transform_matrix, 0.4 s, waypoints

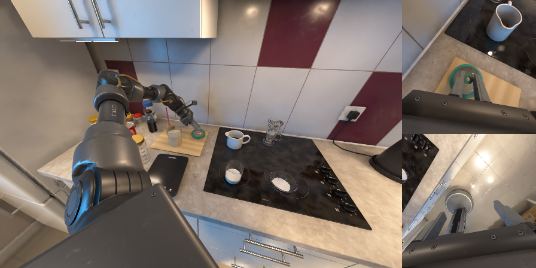R 409 -287 350, 0 0 -100, 0 -100 0, 110. L 537 608 66, 48 -39 -79, -64 -77 0, 21. Base. Head 50 36. Camera 107 68 519, 52 62 -59, 77 -64 0
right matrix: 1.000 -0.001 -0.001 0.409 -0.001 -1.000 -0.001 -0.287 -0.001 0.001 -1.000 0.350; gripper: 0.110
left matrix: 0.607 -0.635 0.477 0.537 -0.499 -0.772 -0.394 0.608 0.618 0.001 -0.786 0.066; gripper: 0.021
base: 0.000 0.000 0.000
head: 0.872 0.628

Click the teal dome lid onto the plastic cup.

right matrix: 1.000 -0.001 -0.001 0.409 -0.001 -1.000 0.000 -0.287 -0.001 0.000 -1.000 0.350
left matrix: 0.664 -0.537 0.520 0.505 -0.423 -0.844 -0.330 0.613 0.616 -0.001 -0.788 0.151; gripper: 0.015
base: 0.000 0.000 -0.001
head: 0.871 0.628
